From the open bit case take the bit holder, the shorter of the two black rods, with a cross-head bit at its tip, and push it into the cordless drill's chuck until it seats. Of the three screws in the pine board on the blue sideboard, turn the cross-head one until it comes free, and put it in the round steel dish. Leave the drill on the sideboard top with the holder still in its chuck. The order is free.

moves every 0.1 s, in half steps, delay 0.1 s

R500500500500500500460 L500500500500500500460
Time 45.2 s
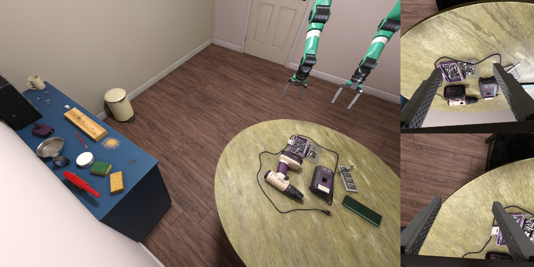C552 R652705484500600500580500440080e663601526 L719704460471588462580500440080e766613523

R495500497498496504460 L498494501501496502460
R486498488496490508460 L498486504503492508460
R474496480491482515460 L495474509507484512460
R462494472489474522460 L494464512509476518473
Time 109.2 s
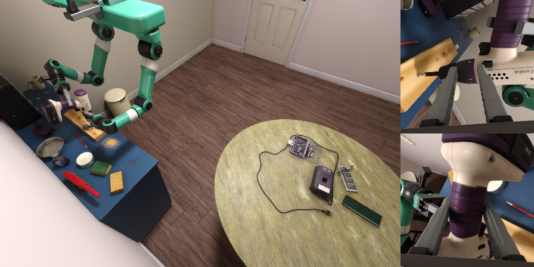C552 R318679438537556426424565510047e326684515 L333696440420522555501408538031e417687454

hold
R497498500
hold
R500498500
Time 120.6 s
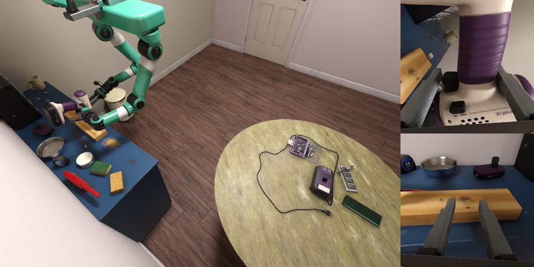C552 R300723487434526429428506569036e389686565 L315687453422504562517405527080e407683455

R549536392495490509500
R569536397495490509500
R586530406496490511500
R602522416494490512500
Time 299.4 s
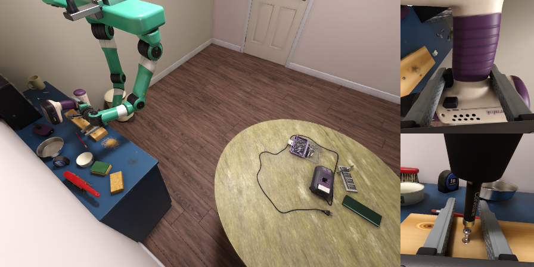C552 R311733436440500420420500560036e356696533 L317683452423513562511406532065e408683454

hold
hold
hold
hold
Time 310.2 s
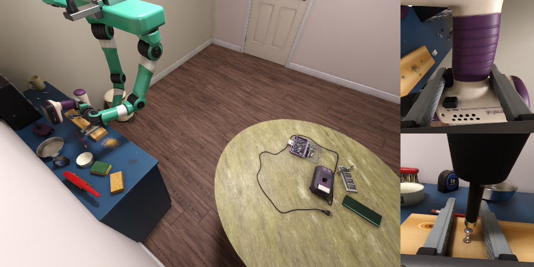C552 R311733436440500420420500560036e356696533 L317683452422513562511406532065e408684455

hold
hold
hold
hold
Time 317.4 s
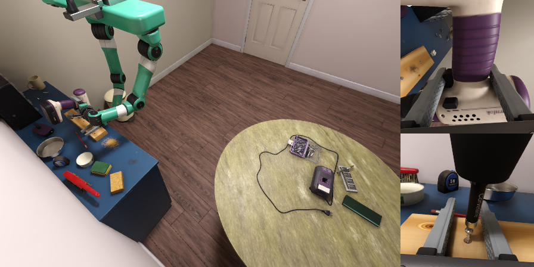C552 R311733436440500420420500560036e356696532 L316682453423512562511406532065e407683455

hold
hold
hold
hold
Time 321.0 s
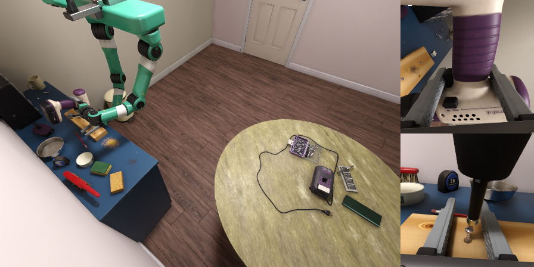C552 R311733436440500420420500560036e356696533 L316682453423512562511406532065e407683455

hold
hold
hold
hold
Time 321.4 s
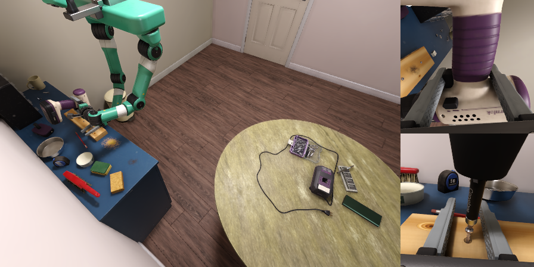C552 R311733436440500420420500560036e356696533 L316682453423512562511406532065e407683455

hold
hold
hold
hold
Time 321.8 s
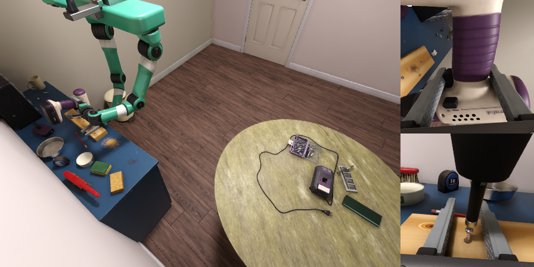C552 R311733436440500420420500560036e356696533 L316682453423512562511406532065e407683455

hold
hold
hold
hold
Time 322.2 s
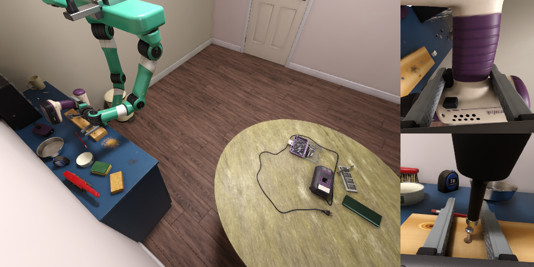C552 R311733436440500420420500560036e356696533 L316682453423513562511406533065e407683455

hold
hold
hold
hold
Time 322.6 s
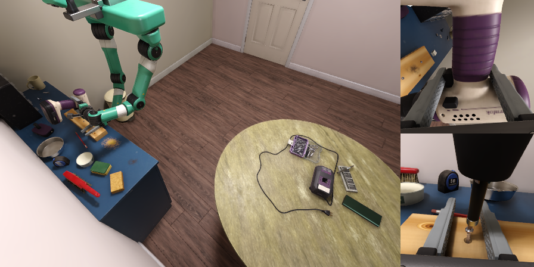C552 R311733436440500420420500560036e356696533 L316682453423513562511406533065e407683455

hold
hold
hold
hold
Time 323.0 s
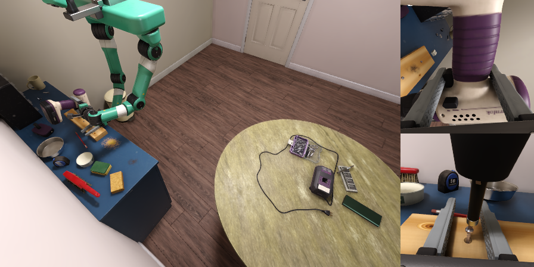C552 R311733436440500420420500560036e356696533 L316682453423512562511406532065e407683455

hold
hold
hold
hold
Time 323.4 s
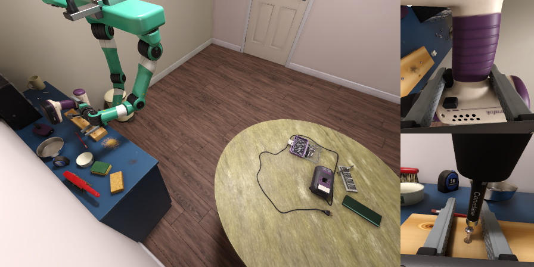C552 R311733436440500420420500560036e356696533 L316682453423512562511406532065e407683455

hold
hold
hold
hold
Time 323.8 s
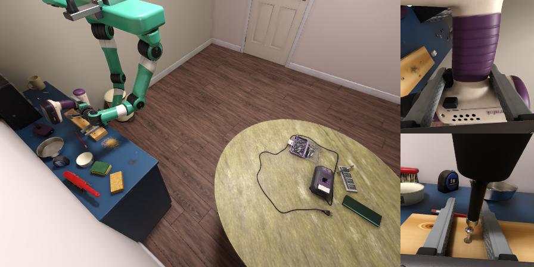C552 R311733436440500420420500560036e356696533 L316682453423512562511406532065e407683455

hold
hold
hold
hold
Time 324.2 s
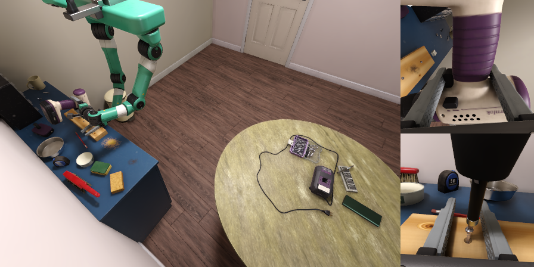C552 R311733436440500420420500560036e356696533 L316682453423512562511406532065e407683455

hold
hold
hold
hold
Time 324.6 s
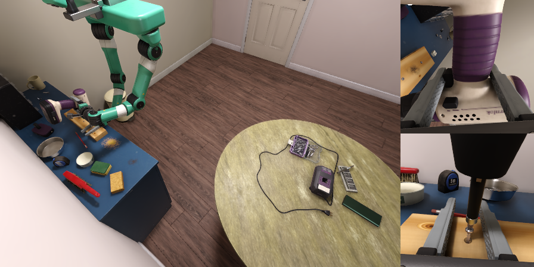C552 R311733436440500420420500560036e356696533 L316682453423513562511406532065e407683455

hold
hold
hold
hold
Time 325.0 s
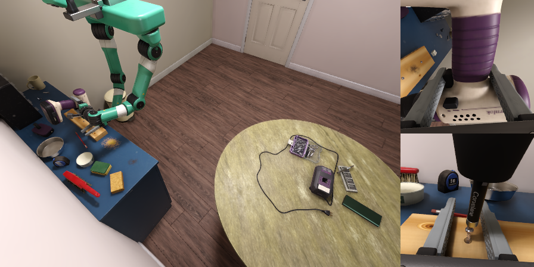C552 R311733436440500420420500560036e356696533 L316682453423512562511406533065e407683455

hold
hold
hold
hold
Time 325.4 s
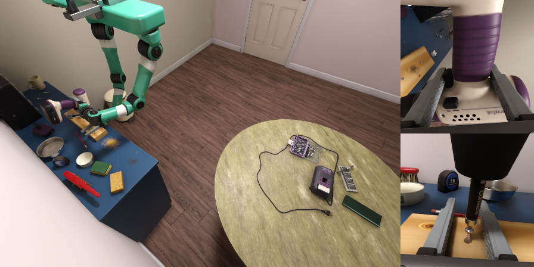C552 R311733436440500420420500560036e356696533 L316682453423512562511406532065e407683455

hold
hold
hold
L505534506
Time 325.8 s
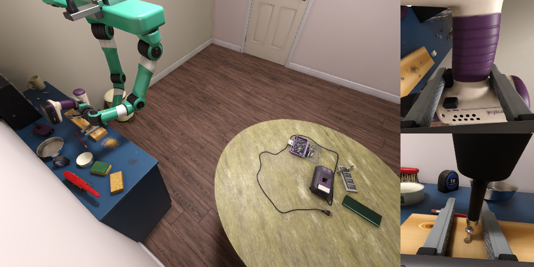C552 R311733436440500420420500560036e356696533 L316682453423512562511406532065e407683455

hold
hold
L504532505
L502532503
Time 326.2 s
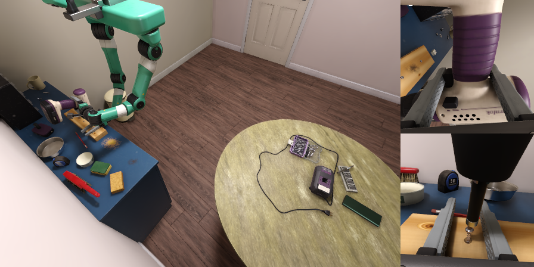C552 R311733436440500420420500560036e356696533 L316682453423512562511406532065e407683455

hold
hold
hold
hold
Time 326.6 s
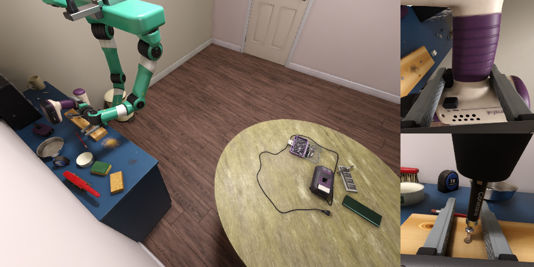C552 R311733436440500420420500560036e356696533 L316682453423513562511406533065e407683455

hold
hold
hold
hold
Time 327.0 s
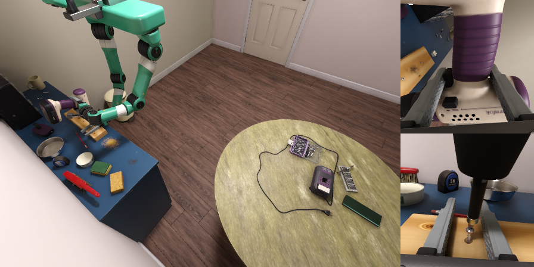C552 R311733436440500420420500560036e356696532 L316682453423513562510406532065e407683455

hold
hold
hold
hold
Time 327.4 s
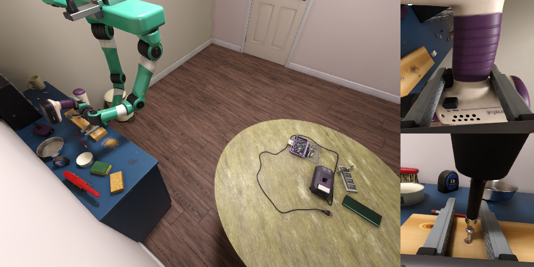C552 R311733436440500420420500560036e356696532 L316682453423512562511406532064e407683455

hold
hold
hold
hold
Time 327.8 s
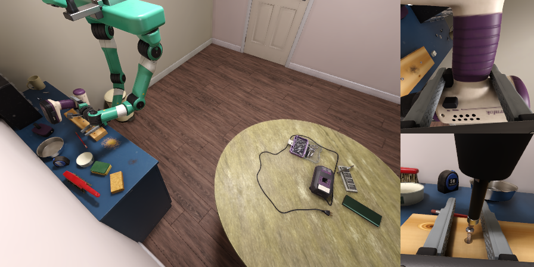C552 R311733436440500420420500560036e356696532 L316682453423513562511406533065e407683455

hold
hold
hold
hold
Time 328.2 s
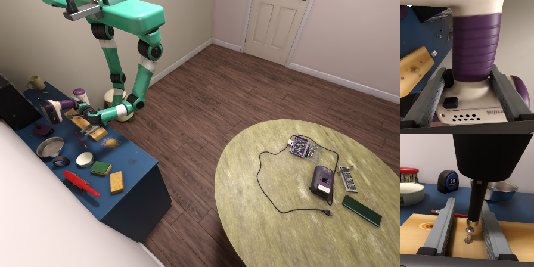C552 R311733436440500420420500560036e356696532 L316682453423512562511406533065e407683455

hold
hold
hold
hold
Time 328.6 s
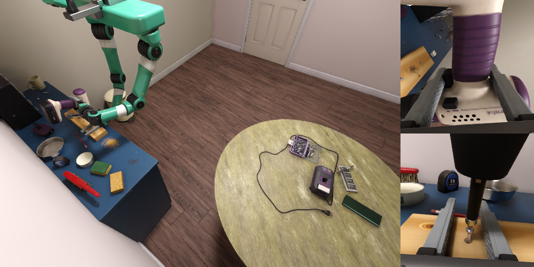C552 R311733436440500420420500560036e356696532 L316682453423512562511406532065e407683455

hold
hold
hold
hold
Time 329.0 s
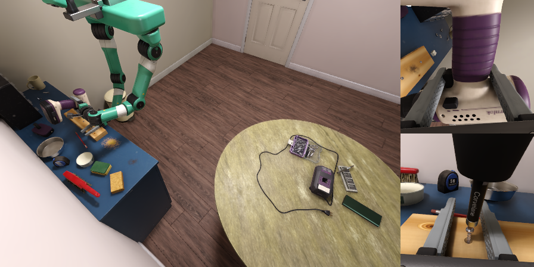C552 R311733436440500420420500560036e356696533 L316682453423512562511406532065e407683455

hold
hold
hold
hold
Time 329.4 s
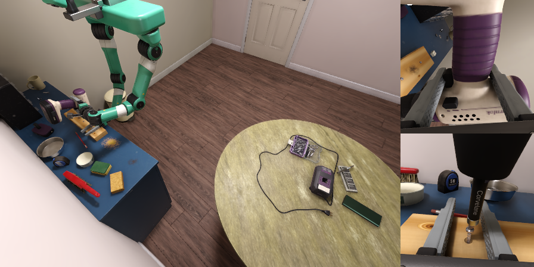C552 R311733436440500420420500560036e356696532 L316682453423512562511406532064e407683455

hold
hold
hold
hold
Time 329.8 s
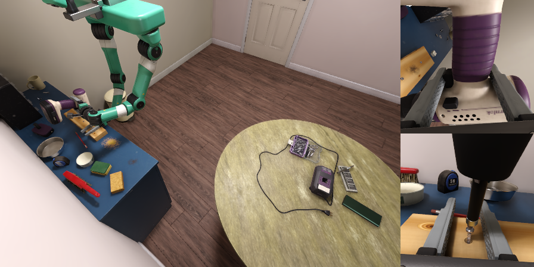C552 R311733436440500420420500560036e356696533 L316682453423512562511406532065e407683455

hold
L504534505
hold
hold
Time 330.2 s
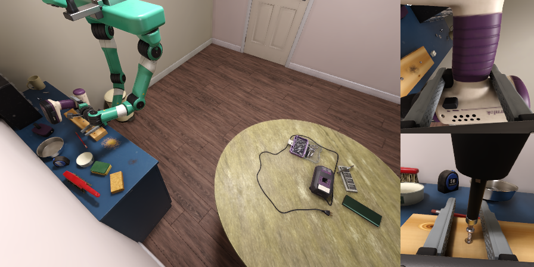C552 R311733436440500420420500560036e356696533 L316682453423512562511406532064e407683455

hold
hold
hold
hold
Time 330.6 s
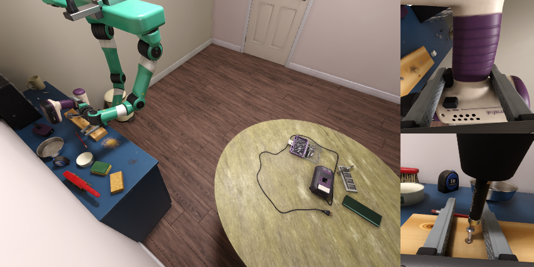C552 R311733436440500420420500560036e356696533 L316682453423513562511406533065e407683455

hold
hold
hold
hold
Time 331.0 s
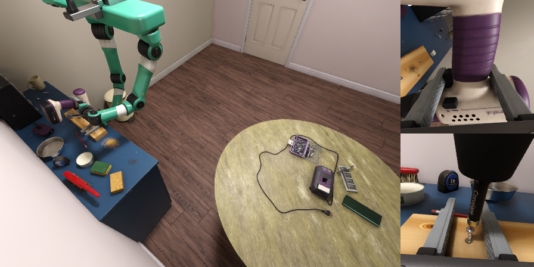C552 R311733436440500420420500560036e356696532 L316682453423512562511406532065e407683455

hold
hold
hold
hold
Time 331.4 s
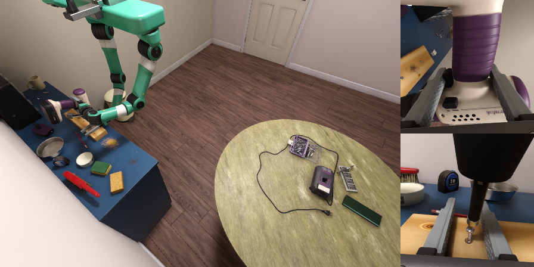C552 R311733436440500420420500560036e356696533 L316682453423512562511406532065e407683455

hold
hold
hold
hold
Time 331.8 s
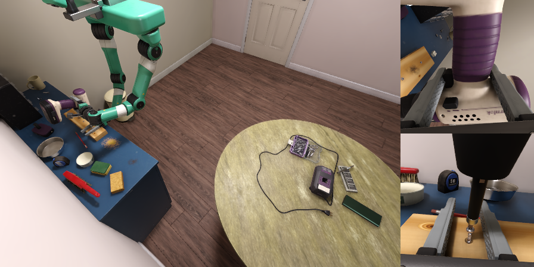C552 R311733436440500420420500560036e356696533 L316682453423512562511406532065e407683455

hold
hold
hold
hold
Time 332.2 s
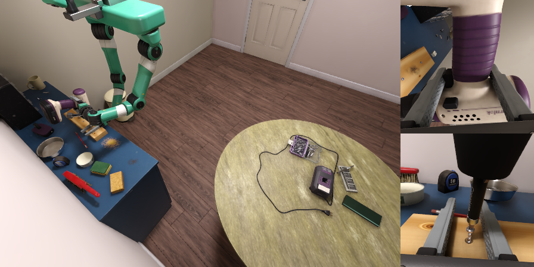C552 R311733436440500420420500560036e356696533 L316682453423512562511406533065e407683455

hold
hold
hold
hold
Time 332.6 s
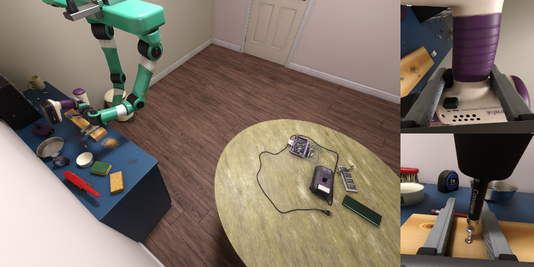C552 R311733436440500420420500560036e356696533 L316682453423512562511406533065e407683455

hold
hold
hold
hold
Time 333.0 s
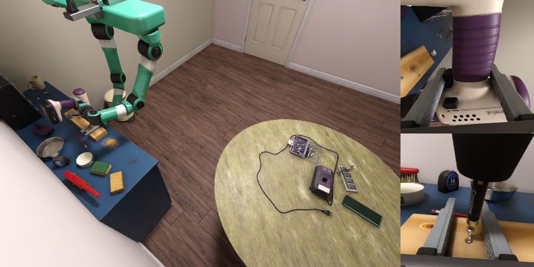C552 R311733436440500420420500560036e356696533 L316682453423512562511406532065e407683455

hold
hold
hold
hold
